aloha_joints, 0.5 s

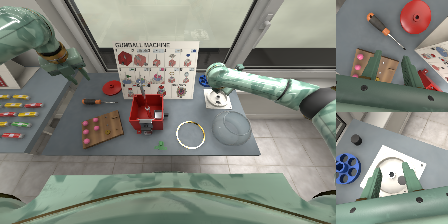R joints 75 40 -85 98 77 -124 -24, 561 -305 102, 35 -55 -76, -82 -57 3, 40. L joints 86 63 -72 104 112 -114 -74, 519 366 218, 17 10 -98, 49 -87 0, 40. Torso joints 280. Base. Head 0 60. Camera 157 0 559, 50 0 -86, -1 -100 0
[1.508, 1.099, -1.261, 1.822, 1.957, -1.988, -1.291, 0.36, 1.310, 0.693, -1.488, 1.704, 1.340, -2.170, -0.413, 0.36, 0.280, 0.000, 0.000, 0.000, -0.007, 1.042]

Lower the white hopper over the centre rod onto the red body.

[1.509, 1.097, -1.262, 1.820, 1.958, -1.990, -1.290, 0.36, 1.250, 0.565, -1.551, 1.526, 1.211, -2.222, -0.224, 0.36, 0.280, 0.000, 0.000, 0.000, -0.007, 1.042]
